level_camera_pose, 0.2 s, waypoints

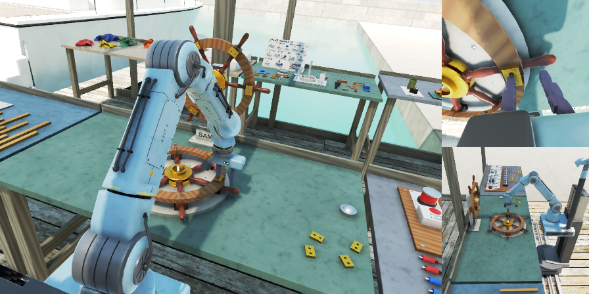R 42 572 847, 0 100 1, 94 1 -34, 37. Base. Camera 651, 4 48 88, 100 -8 0
R510643462500600501594501466037 B500500500

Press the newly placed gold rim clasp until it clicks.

R511643462500600500594500466037
